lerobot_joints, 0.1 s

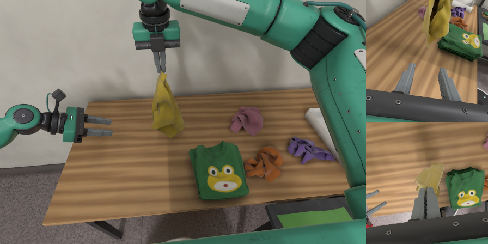R joints 100 14 -80 87 95 -102 73, 594 13 1149, 8 -1 -100, 0 -100 1, 2. L joints 58 70 -71 115 125 -39 -58, 529 208 976, 20 -85 -49, -97 -25 3, 42. Torso joints 641. Base. Head -6 49. Camera 133 -5 1429, 65 -7 -75, -10 -100 0
{"right_j1.pos": 100.2, "right_j2.pos": 14.2, "right_j3.pos": -80.2, "right_j4.pos": 86.7, "right_j5.pos": 94.5, "right_j6.pos": -101.7, "right_j7.pos": 73.2, "right_grip.pos": 2, "left_j1.pos": 57.9, "left_j2.pos": 70.5, "left_j3.pos": -71.2, "left_j4.pos": 114.8, "left_j5.pos": 124.8, "left_j6.pos": -38.9, "left_j7.pos": -58.0, "left_grip.pos": 38, "t1.pos": 640.9, "forward.pos": 0.0, "left.pos": 0.0, "turn_left.pos": 0.0, "pan.pos": -5.6, "tilt.pos": 48.6}

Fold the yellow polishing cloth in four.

{"right_j1.pos": 100.3, "right_j2.pos": 14.2, "right_j3.pos": -80.2, "right_j4.pos": 86.6, "right_j5.pos": 94.6, "right_j6.pos": -101.7, "right_j7.pos": 73.2, "right_grip.pos": 0, "left_j1.pos": 52.0, "left_j2.pos": 66.5, "left_j3.pos": -67.7, "left_j4.pos": 111.4, "left_j5.pos": 134.4, "left_j6.pos": -36.1, "left_j7.pos": -70.0, "left_grip.pos": 37, "t1.pos": 640.2, "forward.pos": 0.0, "left.pos": 0.0, "turn_left.pos": 0.0, "pan.pos": -5.7, "tilt.pos": 48.6}
